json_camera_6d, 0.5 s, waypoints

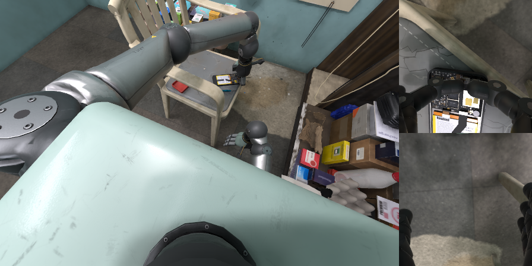R 217 74 724, 0 36 93, -91 -39 15, 126, tips 0 -75 145, 23 74 147, 0 74 147, -23 74 147. L 233 -307 756, 17 14 98, 11 98 -16, 2, tips 0 11 129, 23 -82 143, 0 -9 131, -23 -82 143. Camera 1033, 0 -36 -93
{"right": {"position": [0.217, 0.074, 0.724], "rotation": [-0.423, 0.845, -0.327, -0.906, -0.394, 0.154], "gripper": 0.126, "thumb": [0.000, -0.075, 0.145], "index": [0.023, 0.074, 0.147], "middle": [0.000, 0.074, 0.147], "ring": [-0.023, 0.074, 0.147]}, "left": {"position": [0.233, -0.307, 0.756], "rotation": [0.980, -0.134, -0.148, 0.109, 0.981, -0.162], "gripper": 0.002, "thumb": [0.000, 0.011, 0.129], "index": [0.023, -0.082, 0.143], "middle": [0.000, -0.009, 0.131], "ring": [-0.023, -0.082, 0.143]}}

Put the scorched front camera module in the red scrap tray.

{"right": {"position": [0.217, 0.074, 0.724], "rotation": [-0.423, 0.845, -0.326, -0.906, -0.394, 0.154], "gripper": 0.126, "thumb": [0.000, -0.075, 0.145], "index": [0.023, 0.074, 0.147], "middle": [0.000, 0.074, 0.147], "ring": [-0.023, 0.074, 0.147]}, "left": {"position": [0.233, -0.310, 0.750], "rotation": [0.980, -0.135, -0.147, 0.109, 0.979, -0.172], "gripper": 0.000, "thumb": [0.000, 0.008, 0.127], "index": [0.023, -0.082, 0.143], "middle": [0.000, -0.005, 0.128], "ring": [-0.023, -0.082, 0.143]}}
